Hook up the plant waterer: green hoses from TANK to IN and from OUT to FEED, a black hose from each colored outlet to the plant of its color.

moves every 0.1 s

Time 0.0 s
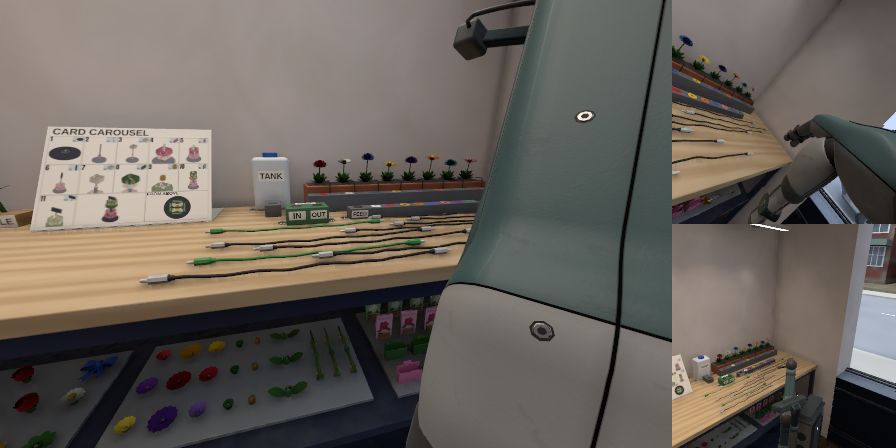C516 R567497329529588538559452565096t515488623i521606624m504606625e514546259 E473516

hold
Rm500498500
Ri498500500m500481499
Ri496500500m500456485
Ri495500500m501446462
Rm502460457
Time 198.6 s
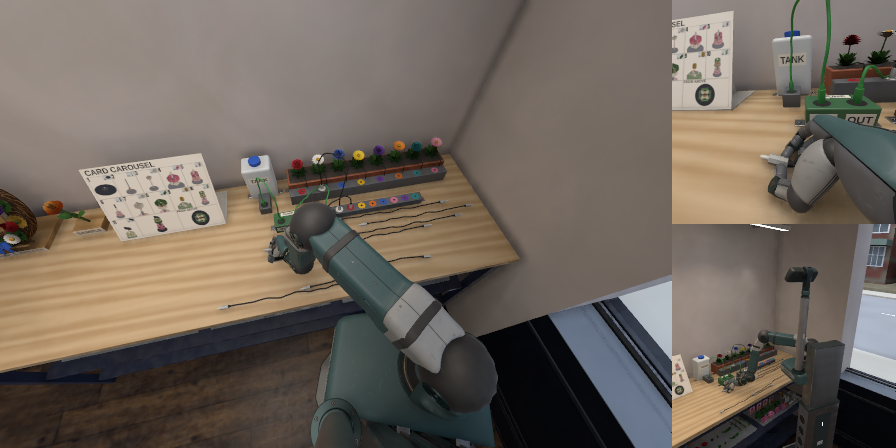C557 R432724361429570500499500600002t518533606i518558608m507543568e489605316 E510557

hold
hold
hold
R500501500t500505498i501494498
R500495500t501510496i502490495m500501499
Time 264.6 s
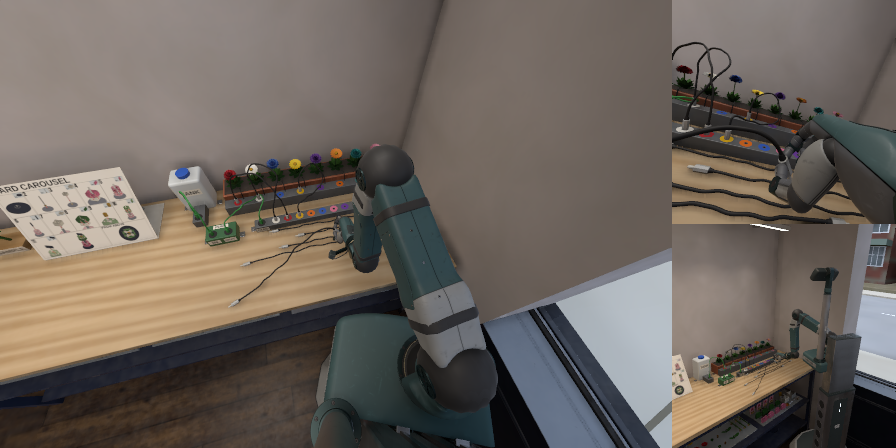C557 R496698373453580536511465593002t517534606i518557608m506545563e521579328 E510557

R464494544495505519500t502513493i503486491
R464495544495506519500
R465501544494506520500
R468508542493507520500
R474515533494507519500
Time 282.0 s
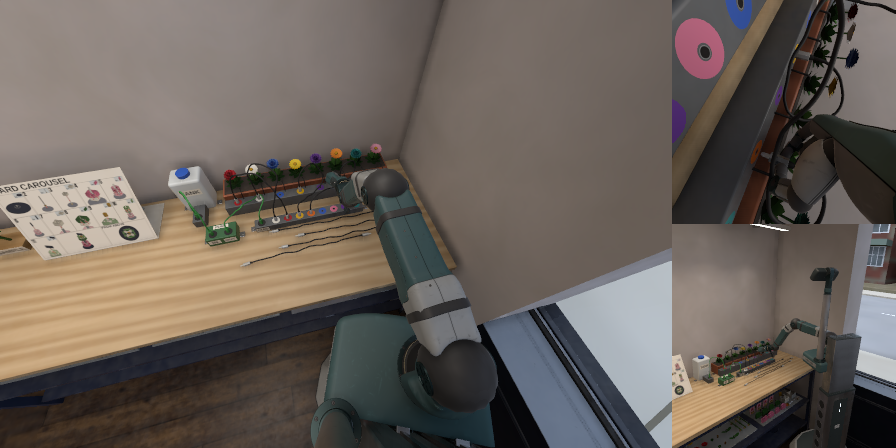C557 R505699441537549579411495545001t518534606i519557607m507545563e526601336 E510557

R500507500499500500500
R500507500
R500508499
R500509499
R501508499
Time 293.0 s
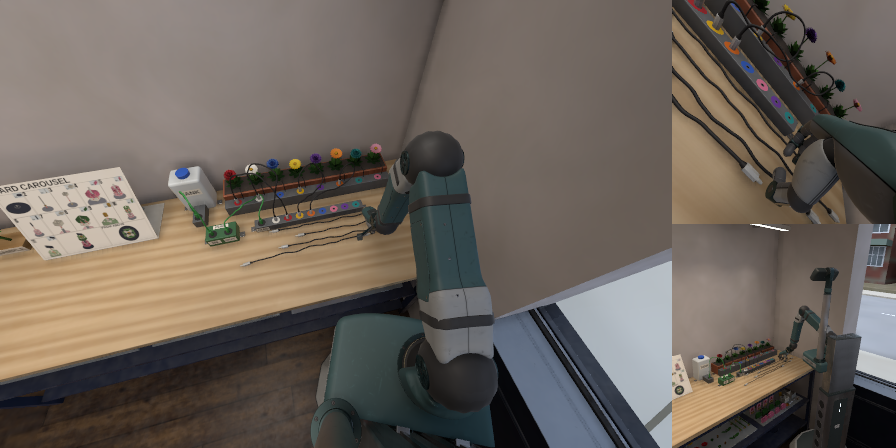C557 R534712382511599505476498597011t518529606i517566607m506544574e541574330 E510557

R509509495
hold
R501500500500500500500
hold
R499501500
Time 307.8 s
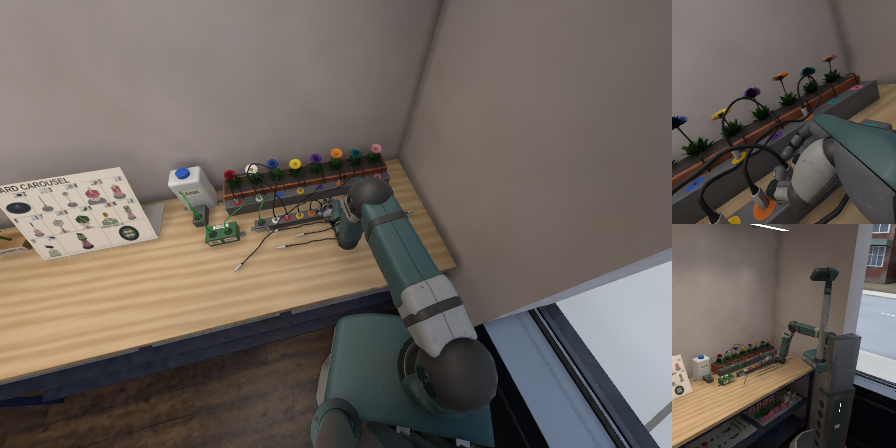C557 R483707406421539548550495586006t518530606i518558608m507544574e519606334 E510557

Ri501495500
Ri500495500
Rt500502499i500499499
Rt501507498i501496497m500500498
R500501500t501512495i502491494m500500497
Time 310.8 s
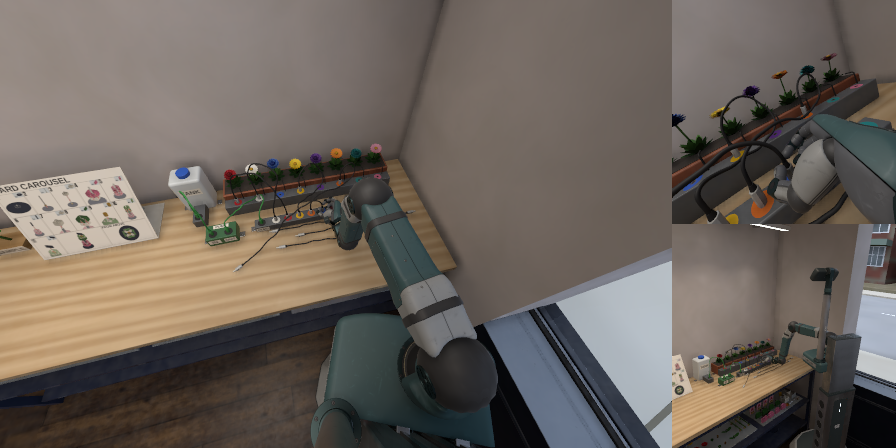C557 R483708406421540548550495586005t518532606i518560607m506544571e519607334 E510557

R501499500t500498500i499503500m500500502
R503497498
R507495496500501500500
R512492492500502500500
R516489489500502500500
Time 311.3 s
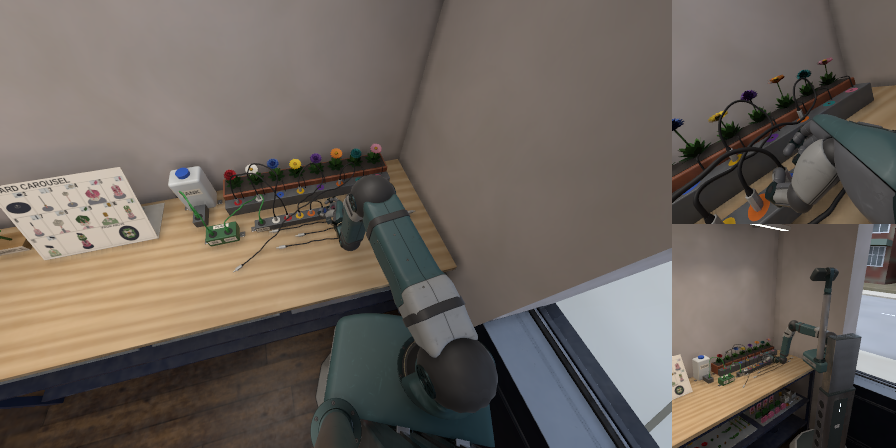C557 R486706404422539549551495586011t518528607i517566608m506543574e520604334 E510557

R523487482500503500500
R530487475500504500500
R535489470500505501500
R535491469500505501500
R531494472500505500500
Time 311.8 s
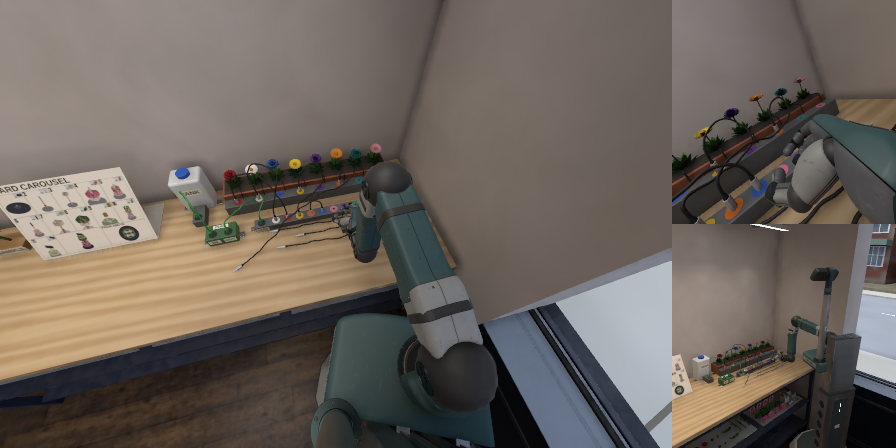C557 R503699391426539555558495581011t518528607i517566608m506543574e527595335 E510557

R525496476500504500500
R514498486
R505500496
hold
hold
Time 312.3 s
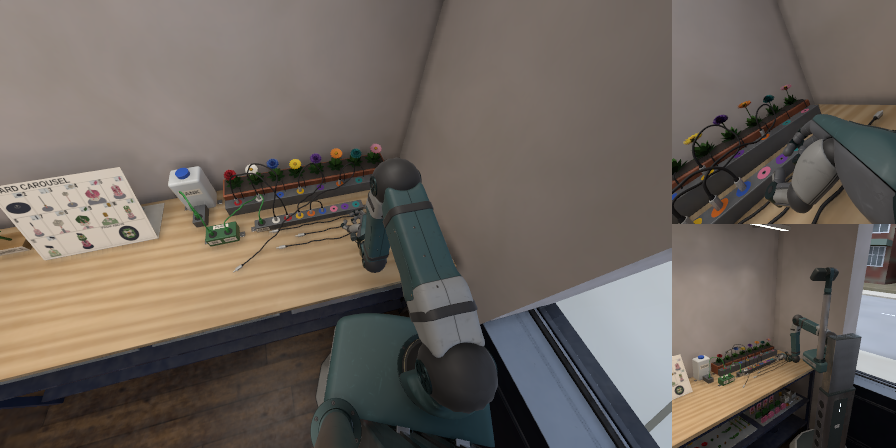C557 R510698385428539558561495579011t518528607i517566608m506543574e530594335 E510557

R492493497500498498500t500501500
R483486494499495495500i500499500
R473479490497492491500
R465472487496489489500
R459468485497487487500
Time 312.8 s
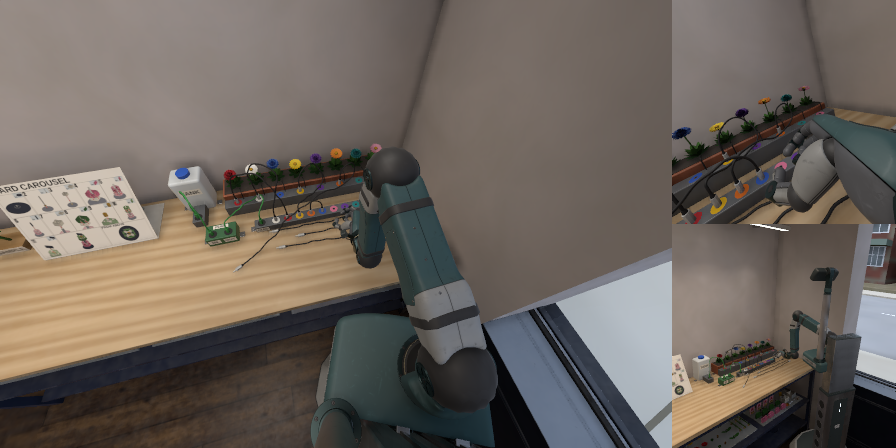C557 R499690380427550547551492586010t518529607i517565608m506543574e525580329 E510557

R455468484497485486500
R452472483497484486500
R449477482497483485500
R447485481497481484500
R446492480498481484500
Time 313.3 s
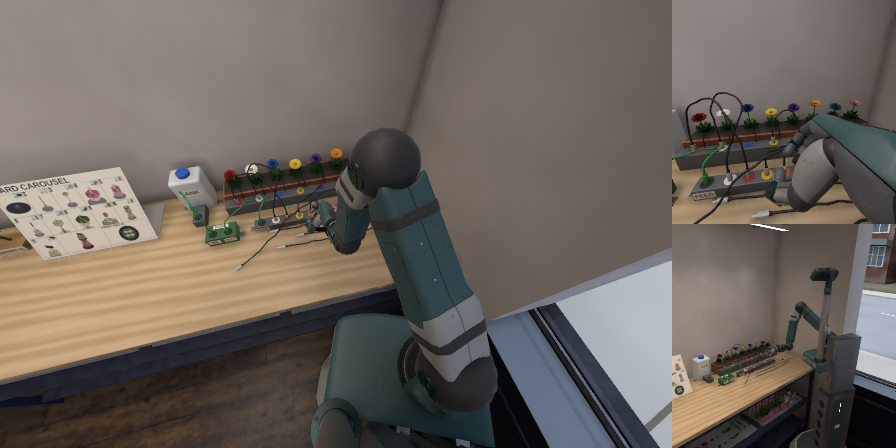C557 R474677370434572522518487597010t518529607i517565608m506543574e516560312 E510557

R445499480499480485500
R446503481499480485500
R446504481500480485500
R446505480500480485500
R445509480501480485500
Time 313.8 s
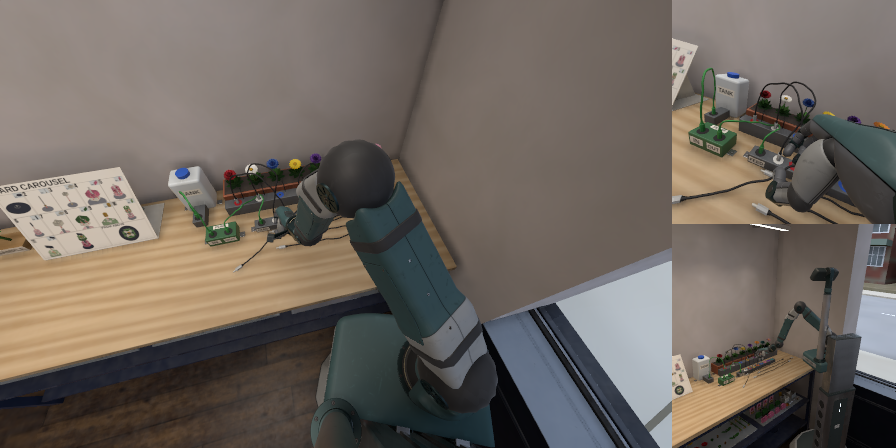C557 R445679359454589500477488597010t518529607i517565608m506543574e505558303 E510557

R447513480501480486500
R450522481501482487500
R455530483501483489500
R462539486501486491500
R468545489501488493500
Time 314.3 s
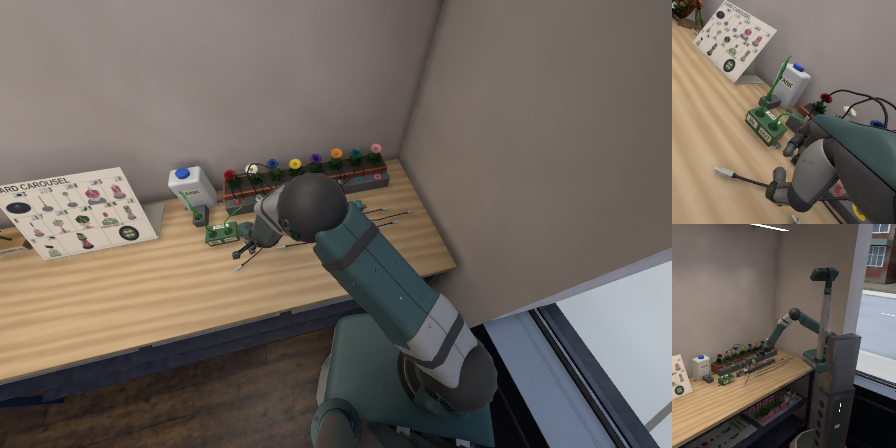C557 R423691350476597490446495584010t518529607i517565608m506543574e490572301 E510557

R474546490501490494500
R479542492501492496500
R485532494501494497500
R490522496501496498500
R495511498
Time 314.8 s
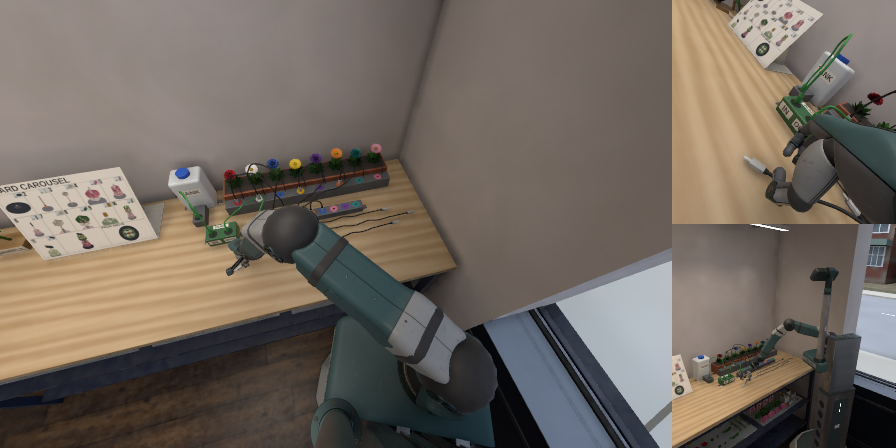C557 R411713346489599489432500574010t518529607i517565608m506543574e481591302 E510557

hold
R500500500
R500500500500500500500
hold
R500501499
R498508497500499500500
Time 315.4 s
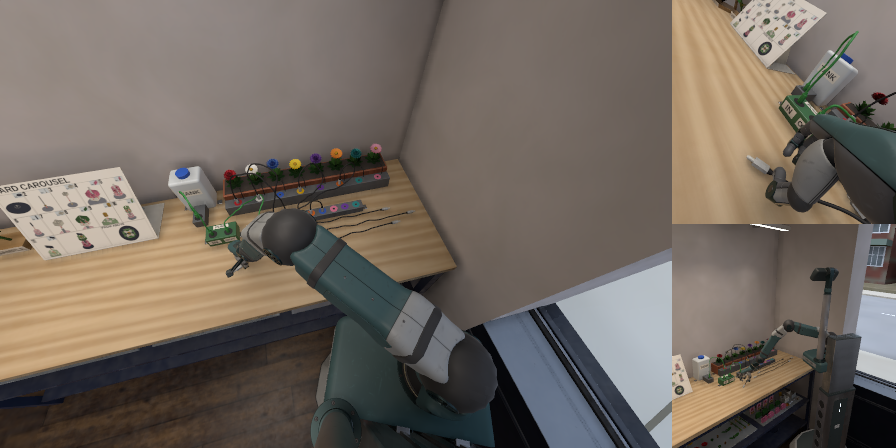C557 R410715345489599489432500573010t518529607i517565608m506543574e481592302 E510557

R495516494500498500500
R494519494500498500500
R496517496t500504500i501495500
R499513499
R500509500i501495500
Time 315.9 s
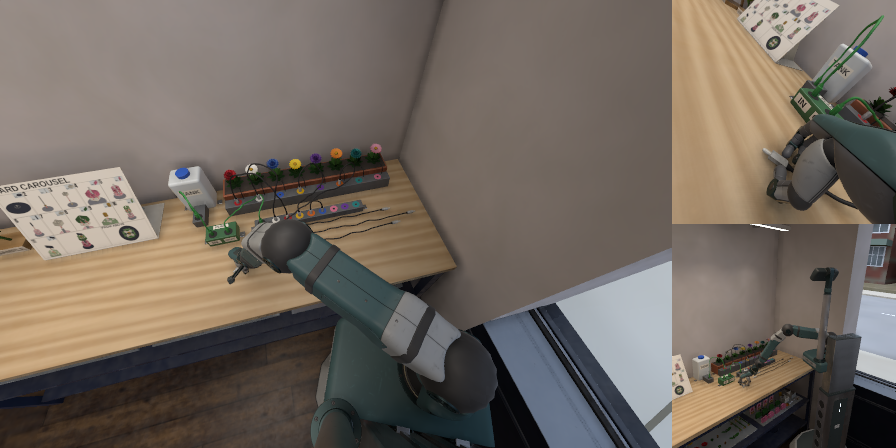C557 R408724343489599489430500572005t518532607i518561608m506543574e478600302 E510557

R500504500t500502500i500495500
R501502499t500502500i500495500
R501501500t500498499i500499499
Rt500499498i500499498m500500498
R500502500t500500499m500500497
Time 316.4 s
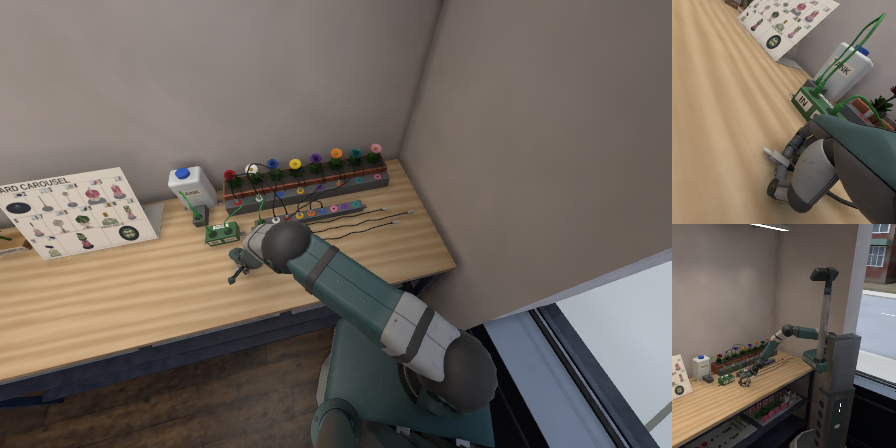C557 R408724343489599489431500572004t518532606i518558607m506543573e478601302 E510557

R500501500t500503500i500498500m500500497
Rm500500497
R500501500500501501500m500500497
R501501501498507506500t500501499
R502502502495513511500
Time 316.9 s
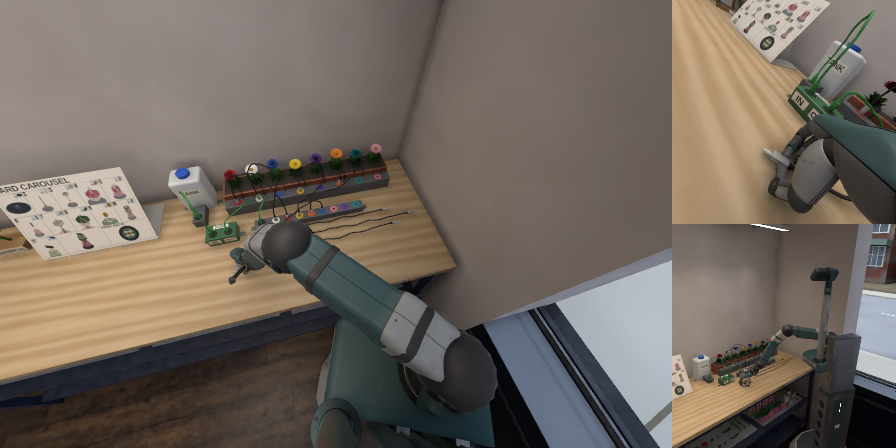C557 R408724343482598488436498577003t518533606i518558608m506543569e478601302 E510557

R502502502494516514500t500501500
R502502502493516515500
R502502502493516516500
R501503502492515516500
R501503502492515516500
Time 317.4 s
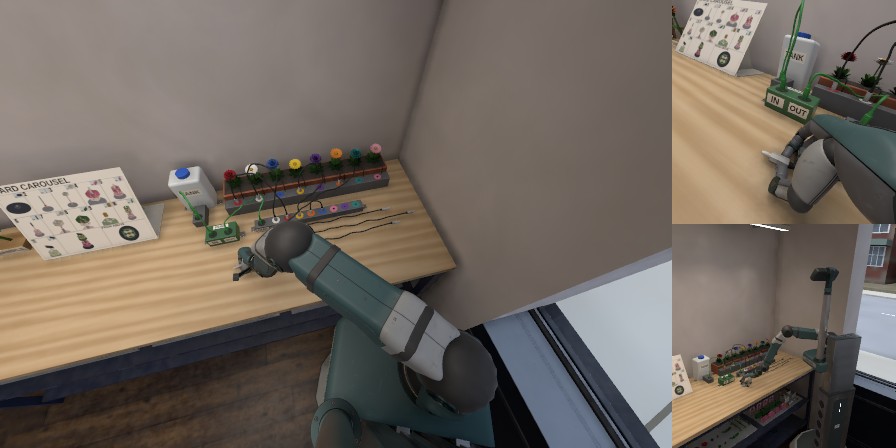C557 R407724344452586485462495592002t518534606i518559608m506543569e479603303 E510557

R502504502492514517500i501497498
R502504502492514517500
R501503502492512516500
R501503502495508510500
R500503501498503504500
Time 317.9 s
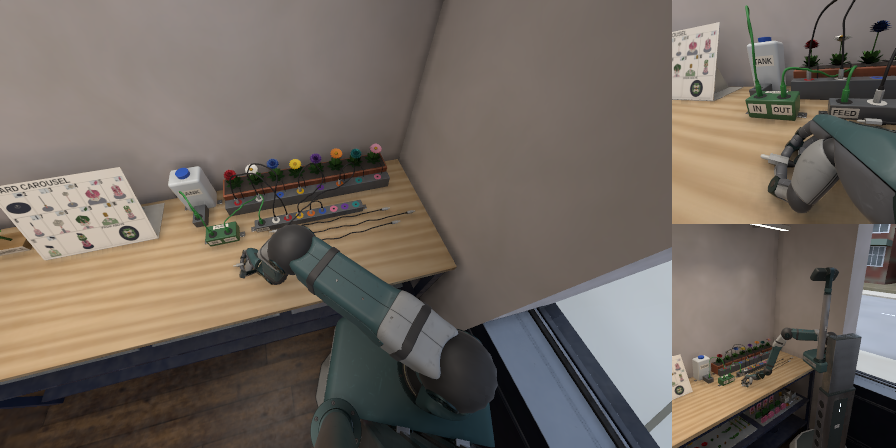C557 R407724345429570487482500598002t518534606i519558608m506543568e479608304 E510557

R500502501
hold
Rt500503499i500496499
Rt500507497i501491496
R500501500t501512494i502487493m500501498
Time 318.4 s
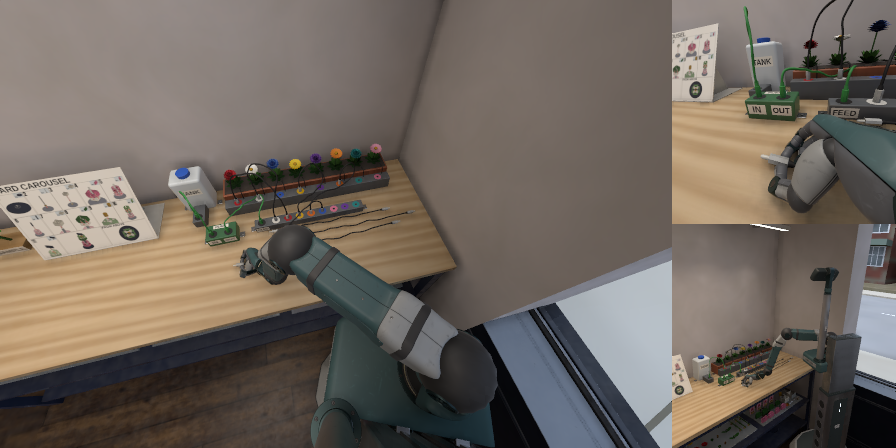C557 R407724345429569487482500598001t518534606i519557608m506543568e479608304 E510557

R500495500t501515493i503486492
R500486500i502486492m500500497
R501474503502499499500t502515492m500500497
R503463505503498498500
R504452509505497497500m500501498
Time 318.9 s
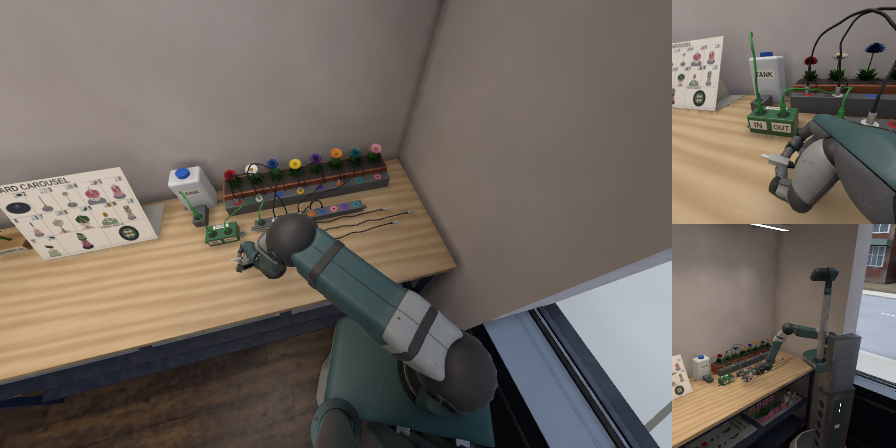C557 R408711347431572489480497598001t517534606i519557607m506544564e480598304 E510557

R504444513508496495500
R506441516510495494500
R508443519513494493500
R510454525516492490500
R511465530519491487500
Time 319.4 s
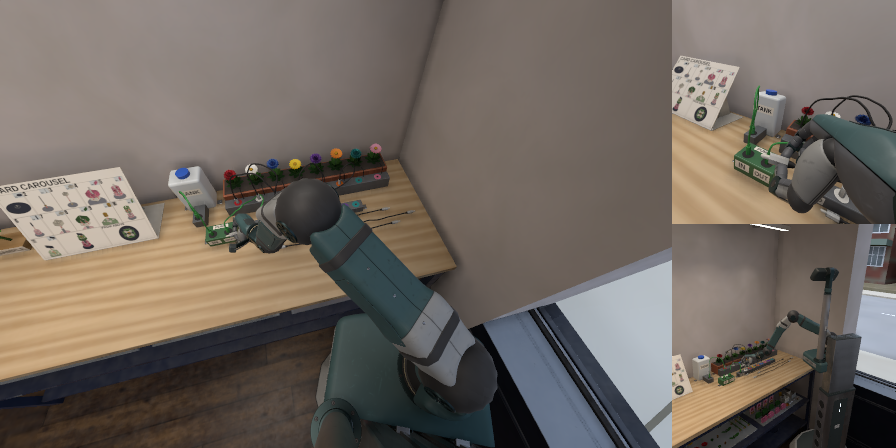C557 R413683359444583501467477591001t517534606i519557607m506545563e490574303 E510557

R513477532520490486500
R513485531521490485500
R513491532521490485500
R513494532520491485500
R514496531520491484500
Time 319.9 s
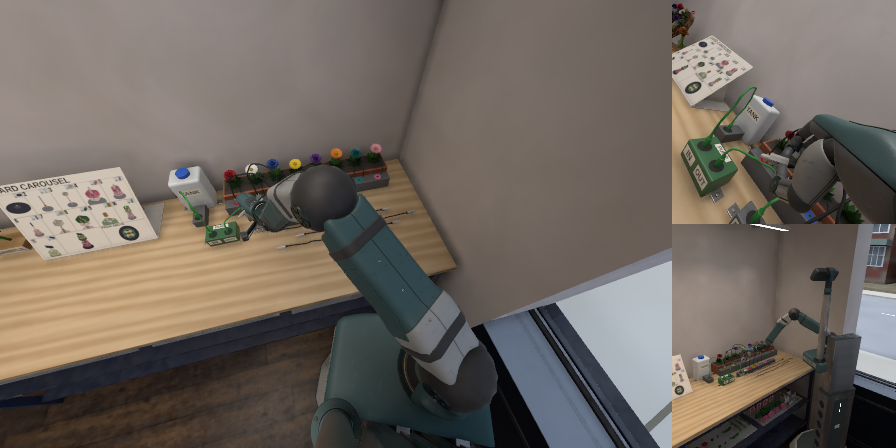C557 R421676377466590527442458570001t517534606i519557607m506545563e496571307 E510557

R514496531520491484500
R514496531519491484500
R514496532519492483500
R513496531519492483500
R513496530519492482500
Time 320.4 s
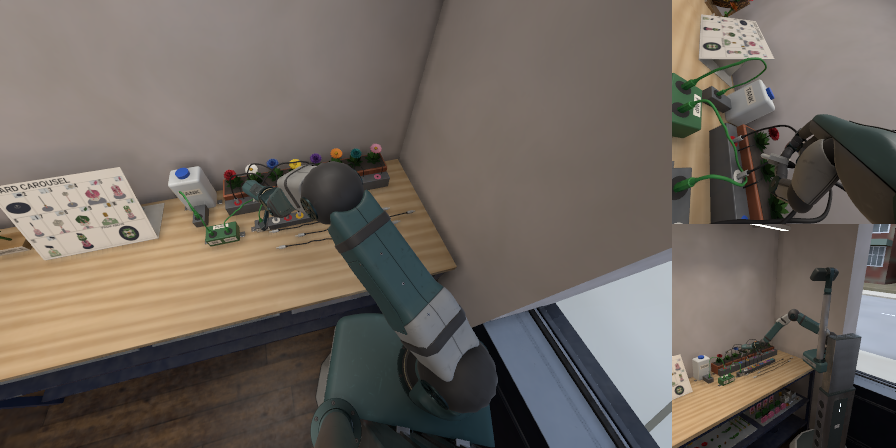C557 R429674396488583555419460542001t517534606i519557607m506545563e499574312 E510557

R513498530519492482500
R514501531519492482500
R513506532519493482500
R512515532518493482500
R511529532516494482500
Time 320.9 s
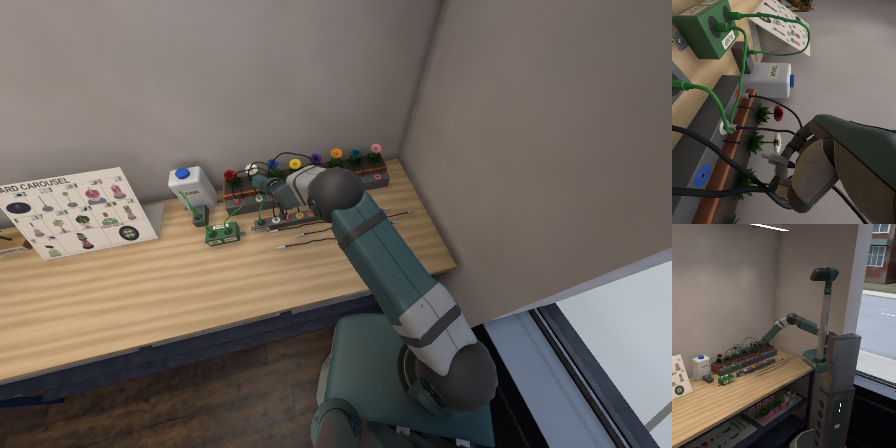C557 R436677414503560580404481519001t518534606i519557607m506545563e500584318 E510557

R509541529514495484500
R507542523511497489500
R505536516508498493500
R502526509505498495500
R501517505
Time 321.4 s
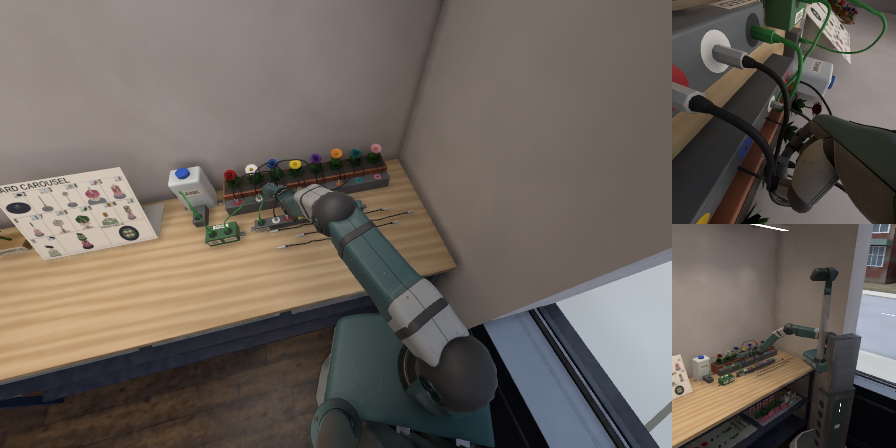C557 R439696424508546588401495511001t518534606i519557607m506545563e499607324 E510557

R500509502501500499500
hold
R500500500
R500499500
hold
hold
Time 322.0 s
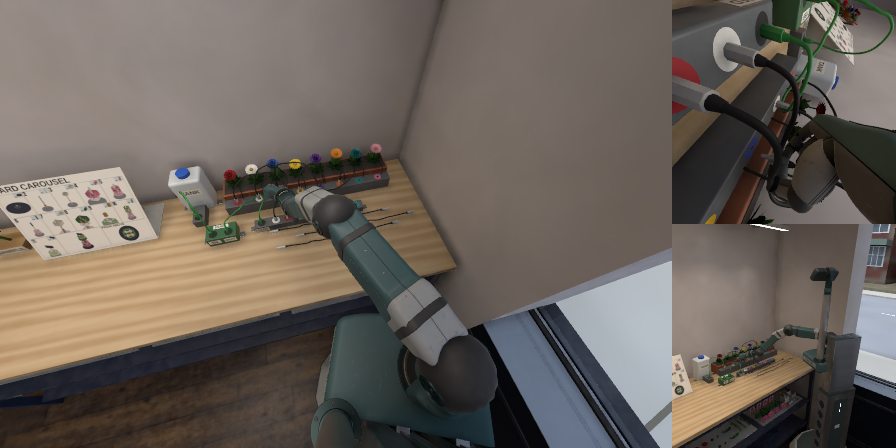C557 R439697425508546589401496511001t518534606i519557607m506545563e499609324 E510557

hold
R500501500497501501500
R500503500494502502500t502517490i503484490
R499503500494502502500
R499503499494502502500i503483490
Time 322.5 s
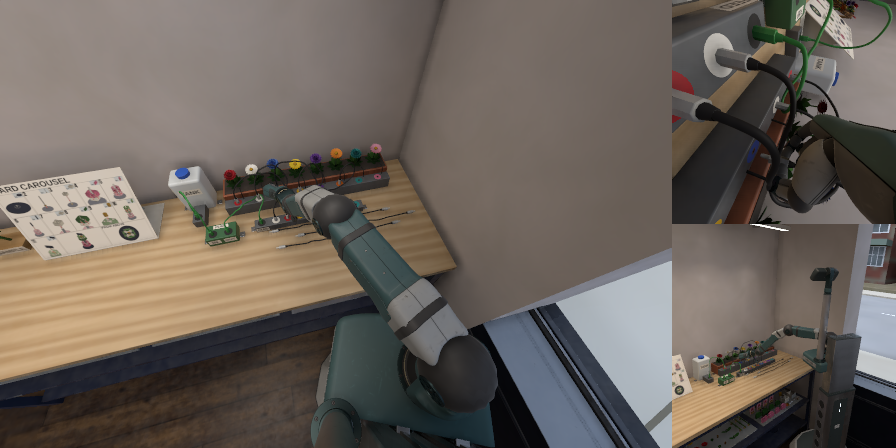C557 R439698425509552585401494514001t517534606i519557607m506545563e500609324 E510557

R500505499
R500507500
R500508500
R500507500
R501508499
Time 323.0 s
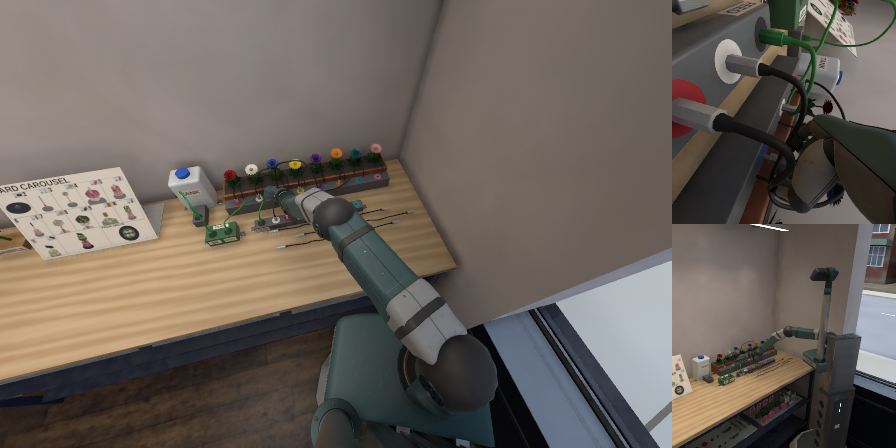C557 R439702425509554584401494515001t517534606i519556608m506545563e500612325 E510557

R501509499
R501509499
hold
hold
R502509500
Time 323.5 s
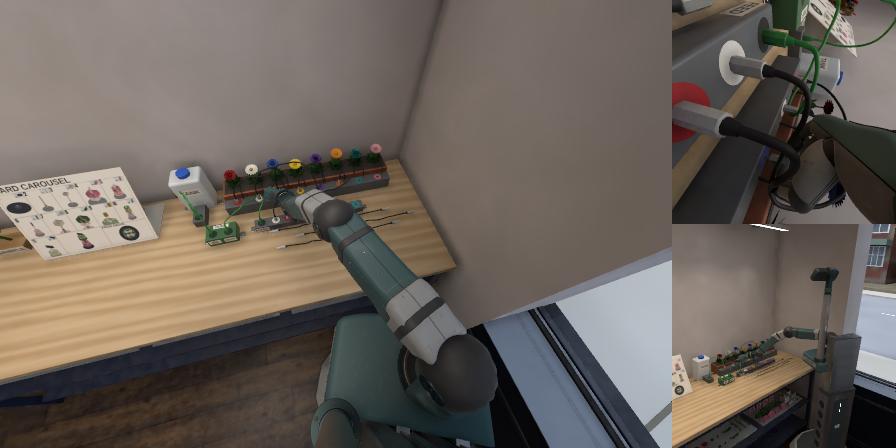C557 R438702425509554584401493515001t516535606i519557608m506545563e499613325 E510557

R502511500t504519489i504482488
R503513500i504481488
R503514499
R503516499
R503518499499500499500
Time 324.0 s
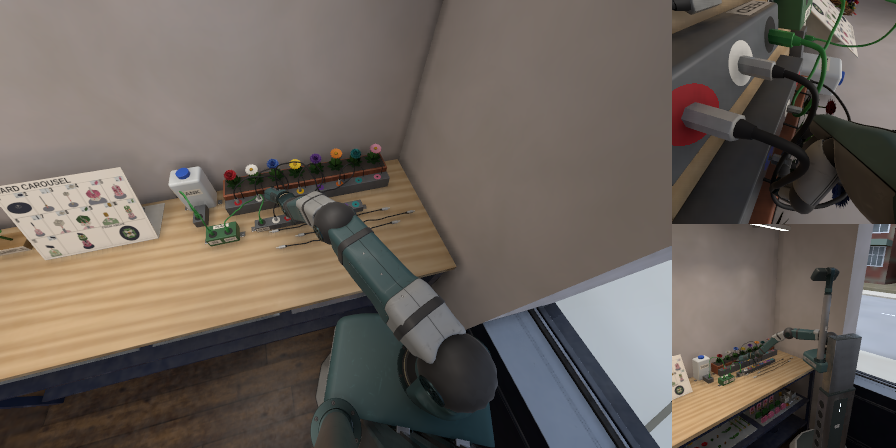C557 R438704426509553584401493515001t514535605i518557608m506545563e499616325 E510557

R503518499
hold
hold
hold
R503516499
R503517499
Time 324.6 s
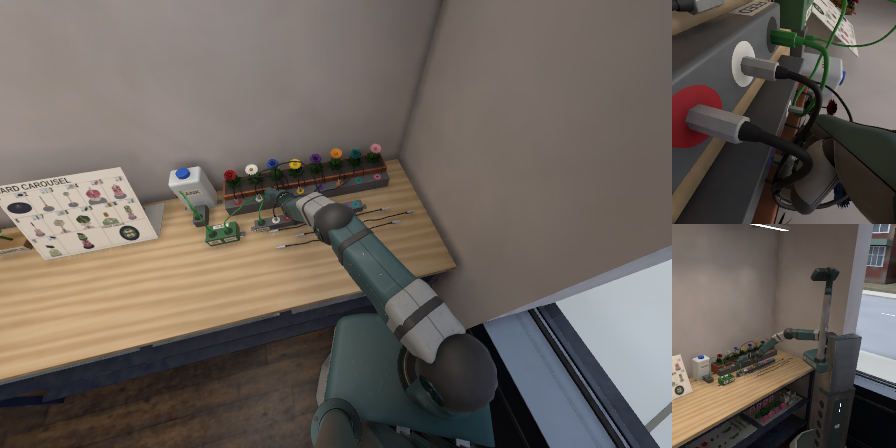C557 R438705426509554584401493515000t513536605i518557608m506545563e499617326 E510557

R503519498
R504521497
R504515500
R504515501
R503514500
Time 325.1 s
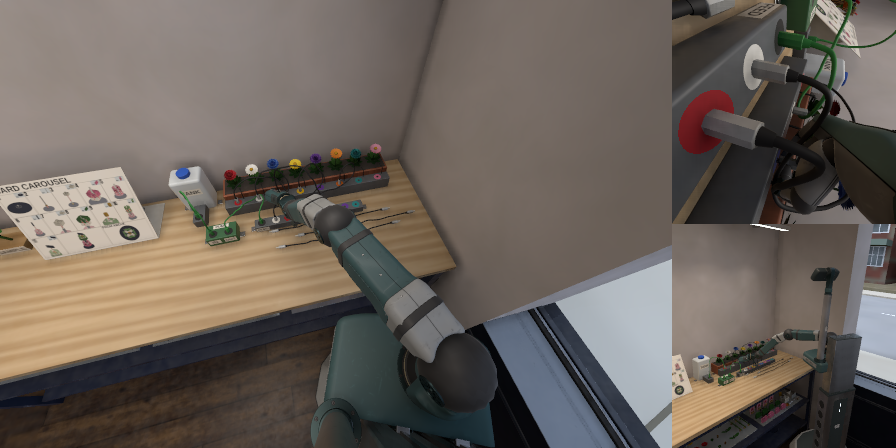C557 R438707426509554584401493515000t513536605i518557608m506545563e499619326 E510557

R501514498
R502514496
R504514495
R506514497
R507514499
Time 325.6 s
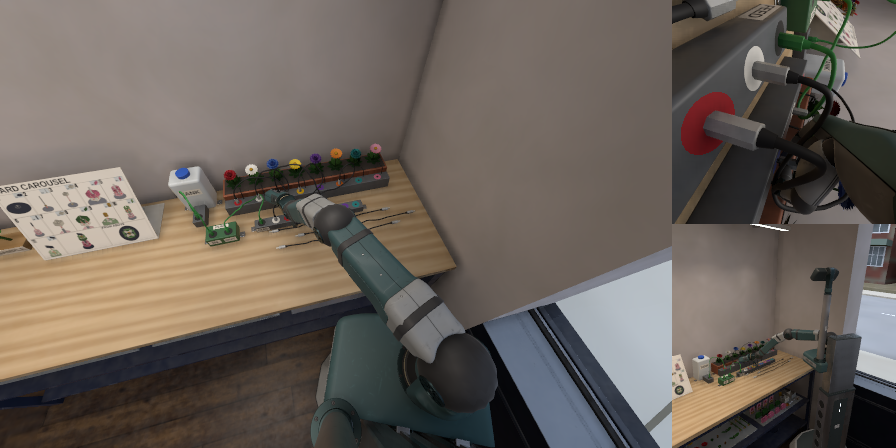C557 R439707425509554584401493515000t512536605i518557608m506545563e499618325 E510557

R505514499
R503514499
hold
hold
hold
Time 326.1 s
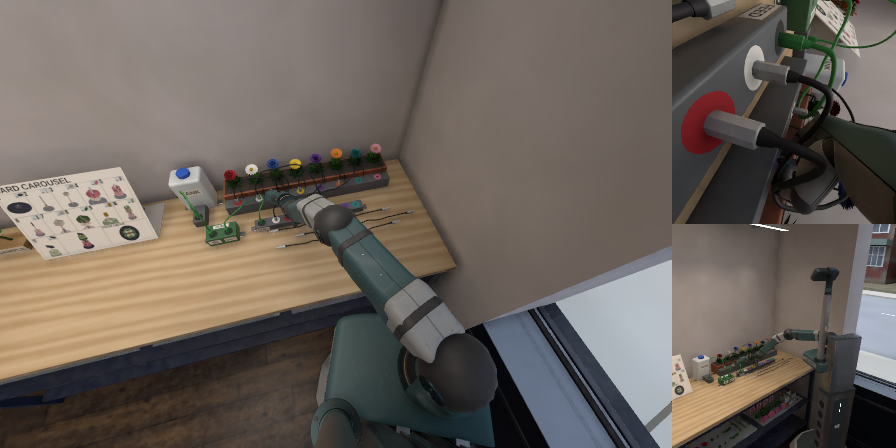C557 R438707425509554584401493515000t513536605i518557608m506545563e499618325 E510557

hold
R503511499
R503507499
R502504499t506512494i503487492m500500502
R502501499t505501501i501499497m500499506
Rt504494502i499507499m500498509
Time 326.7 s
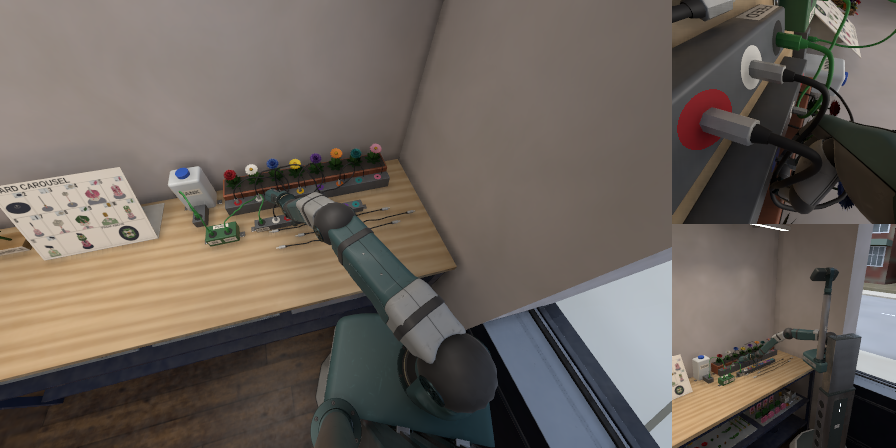C557 R439706424509554583401494515002t515535606i518559608m506544566e499616325 E510557

R501501500t503492503i499508500m500499505
R500499500501499499500t502492502i499507500m500500504
R500494501503499499500t501495500i499503501m500500505
R500492501503499499500t501497499
R499493501503499499500i500499500
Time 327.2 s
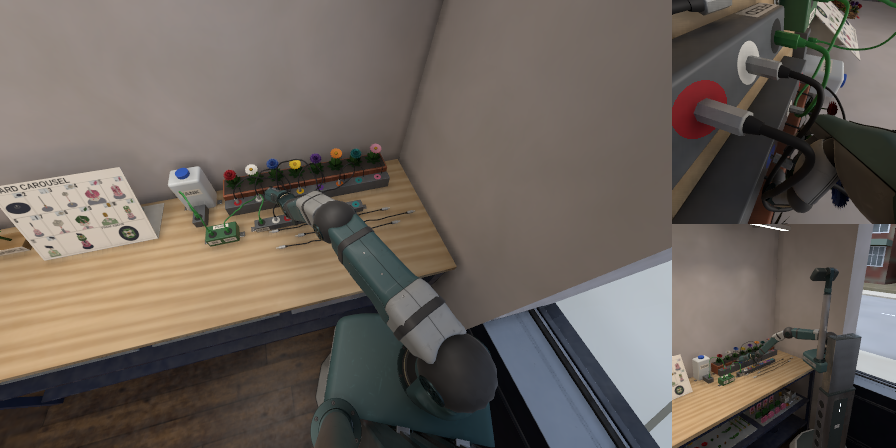C557 R439704424509551585401495514014t518526607i517567608m506543575e499615325 E510557

R499496501t500499499
R500499500t500500499
hold
Rt500501500m500500499
R500500500
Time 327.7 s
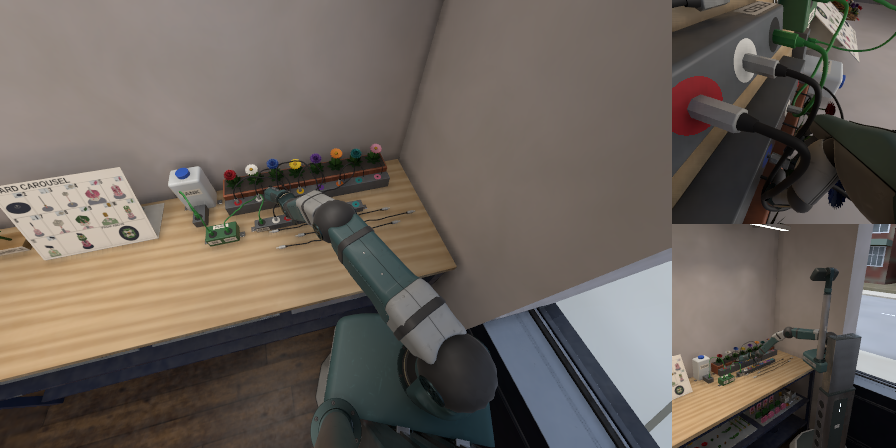C557 R439703425509550586401495513012t518527606i517566608m507543574e499614325 E510557

Rt499501500
Rt499501500
R500497500
R500494501t500503501i500496500
R499493501t501504501i501495500
R499493501t501504500i501495500
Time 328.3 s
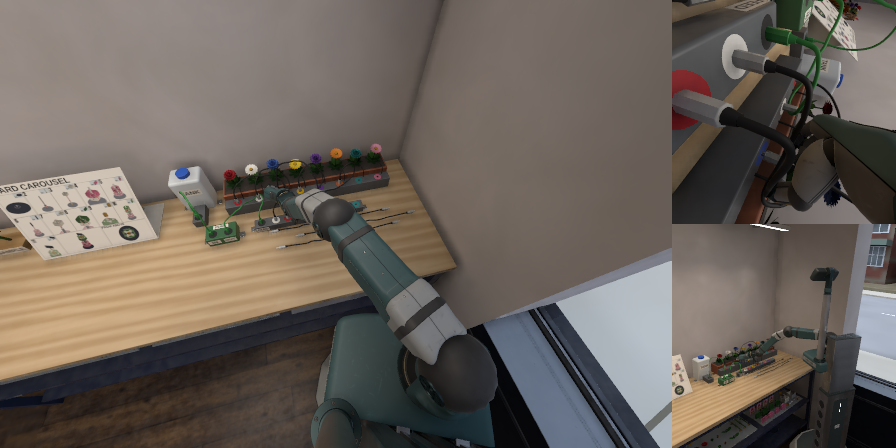C557 R439701425509550586401495513008t517530607i518563608m507543574e499613325 E510557

R500494501t500503500i500495500
Ri500495500
R500500500t500502500i501495500
R500501500t500503500i501495500
Rt500503500i500495500
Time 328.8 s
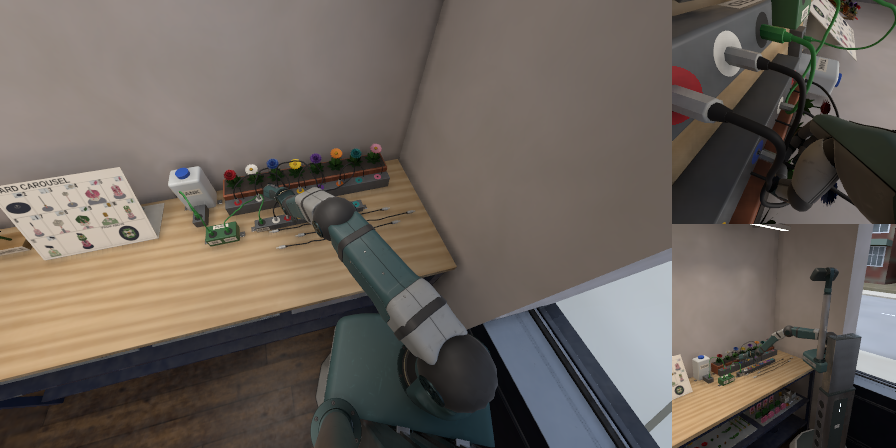C557 R439700425509550586401495513000t517534607i519555609m507543574e500611325 E510557

Rt500500499i500498499
R500501500t501507496i501493496m500500498
Rt502512493i503488492m500500497
R500503499t502515492i503486491m500500497
R500505498m500500497
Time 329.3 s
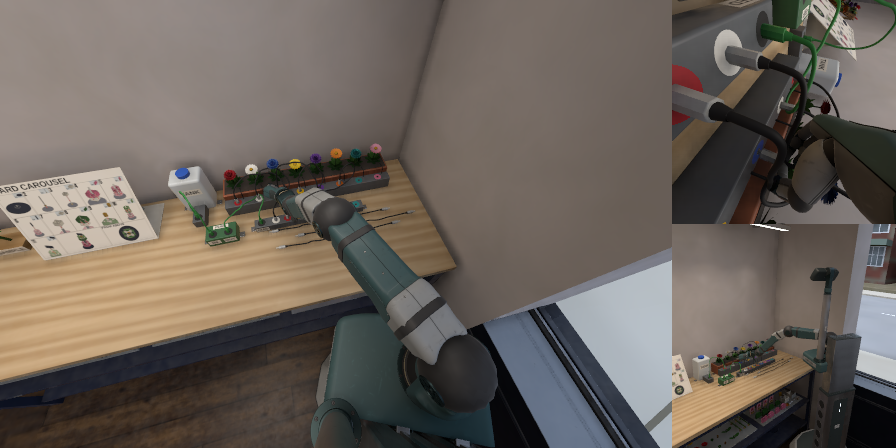C557 R438700425509550586401495513000t517536606i519553608m507543571e499612325 E510557

R501508497m500500497
R501511497m500500497
R501513498m500500497
R501516498
R502518498m500500497
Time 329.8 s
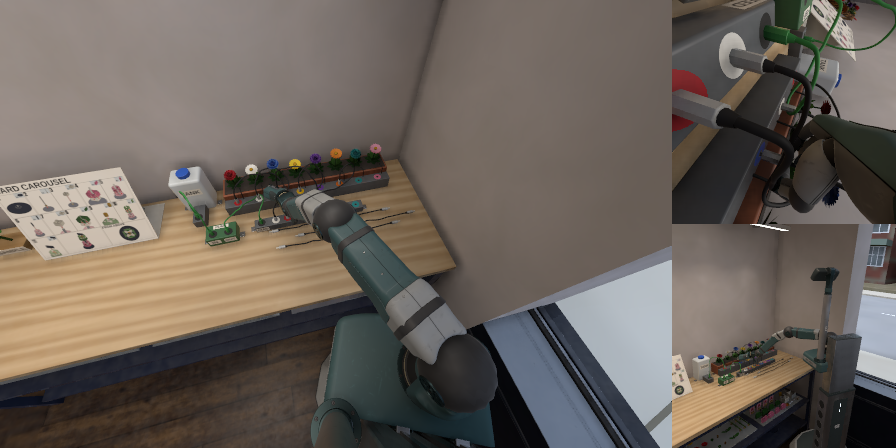C557 R438701426508549587401494513000t515537605i519553607m507544566e499614325 E510557

R503521497
R503521497
Rm500501498
hold
hold
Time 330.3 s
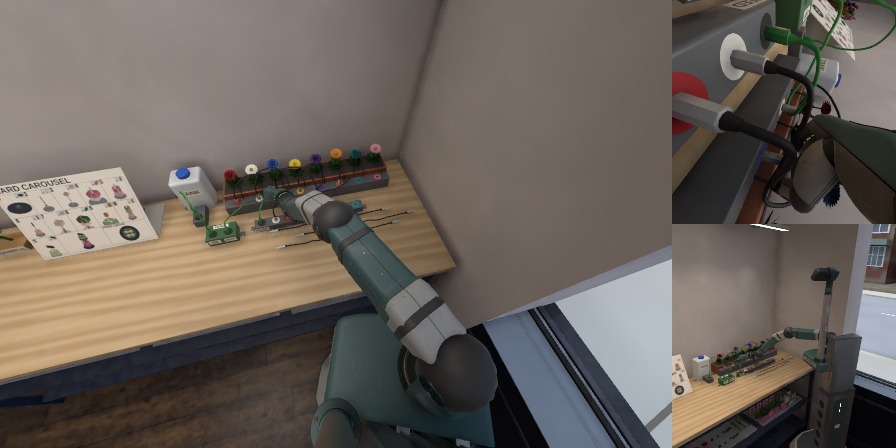C557 R437701426508549587401493513000t515537605i519554607m507545564e499615326 E510557

hold
hold
R503520499
R503521500
R503519499
R504520499
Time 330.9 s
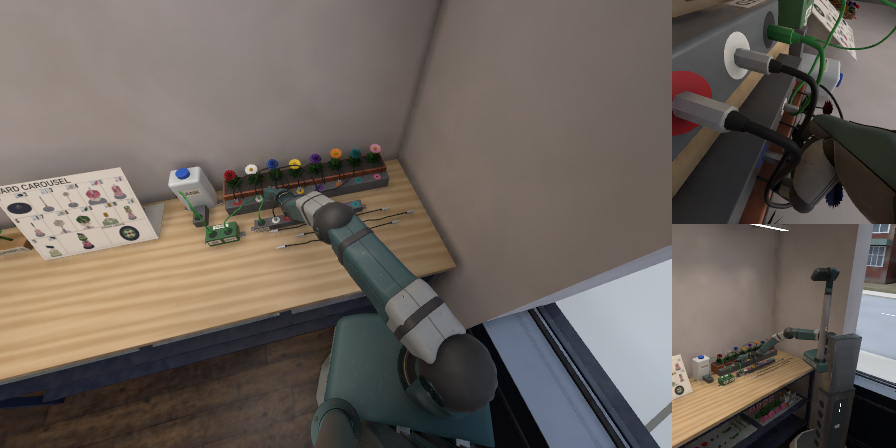C557 R437702426508550586401493513000t515537605i519553607m507545563e499616326 E510557

R504520500
R504520501
R502520499
R501520498
R502520496
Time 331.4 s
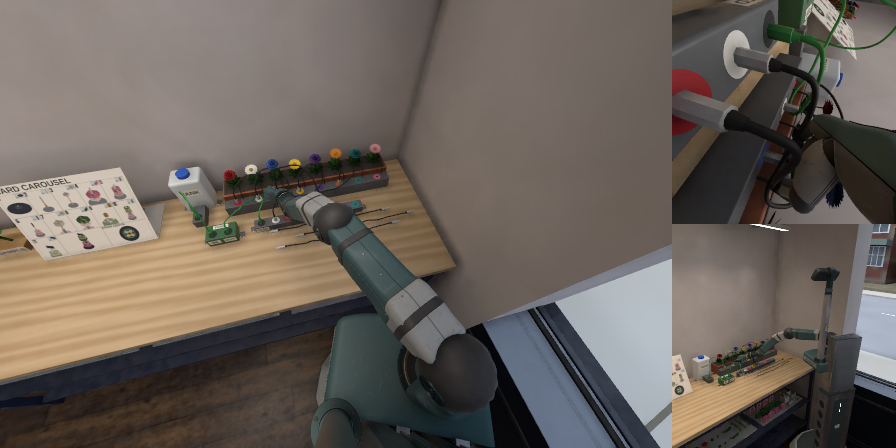C557 R437702426508550586401493513000t515537604i519553606m507545563e498616326 E510557

R504520495
R506520497
R507520498
R505520499
R503520499
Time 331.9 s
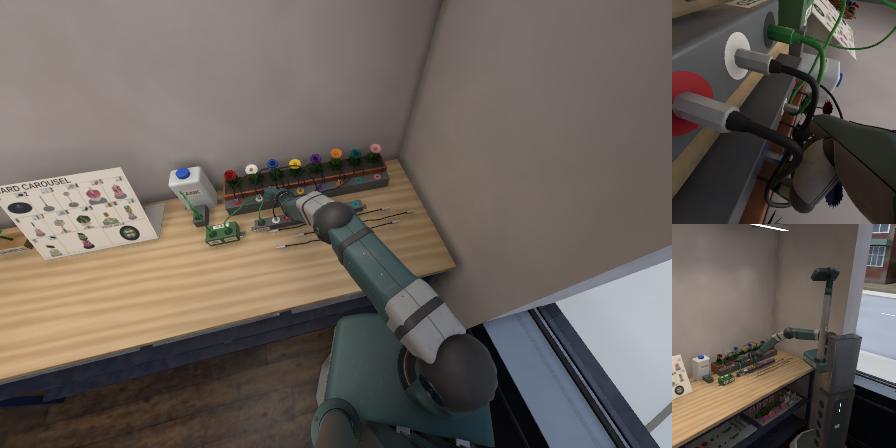C557 R438702426508550586401493514000t515537605i519554607m507545563e499616326 E510557

hold
hold
hold
R503515498
R503509499i503487493
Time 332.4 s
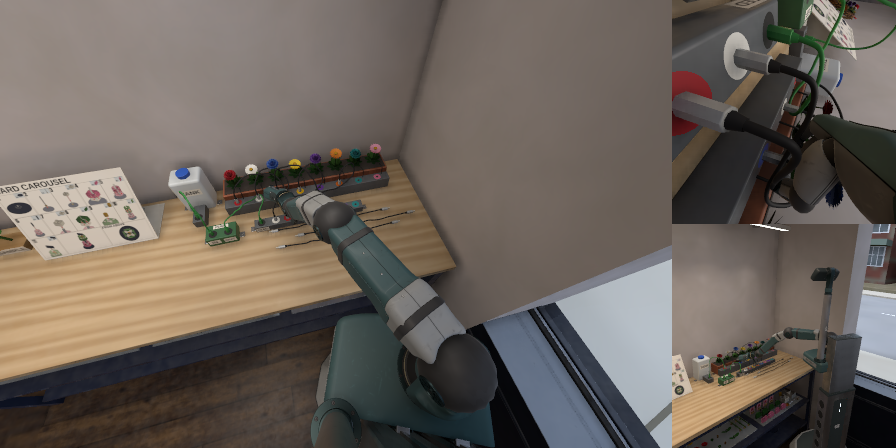C557 R438702426508550586401494513000t515537605i519553607m507545563e499615325 E510557

R502504499t504508497i502492496m500500502
R502500499t503499500i500503499m500499507
R502499499t502493501i499511500m500499509
Rt501492501i497511500
Rt500492502i497509501m499500507
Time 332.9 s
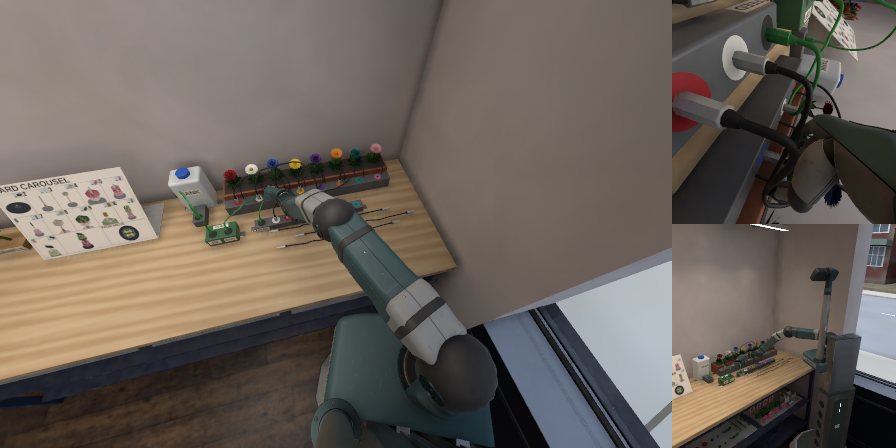C557 R439701425509551586401495513008t517530606i518564607m507543572e499613325 E510557

R500499501501500500500t500494501i498503501m499501506
R500497498
R500493493500499500500i500499500
R499488488
R499483482499499500500t501500500m500500499
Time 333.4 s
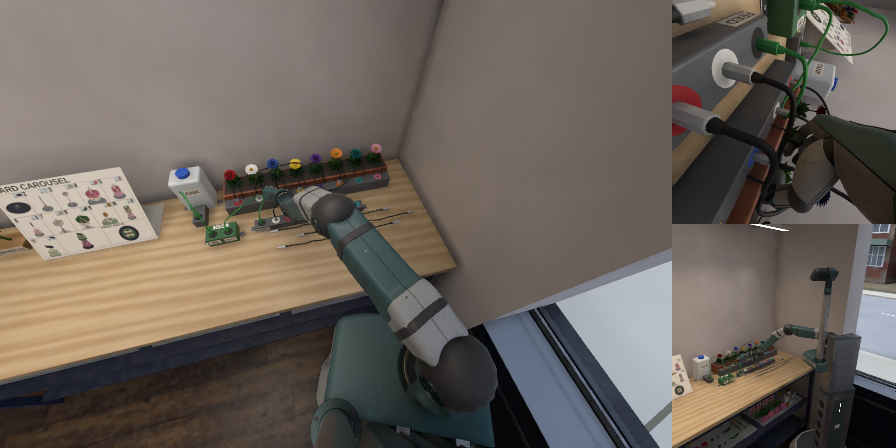C557 R438697421508550586401495512014t517526607i517566608m506544577e499607324 E510557

R501473473498498501500t501501500m500500498
R503463465497499501500t500502500
R508458462495499502500t500502500m500500499
R514458463493501502500
R530465472490505503500
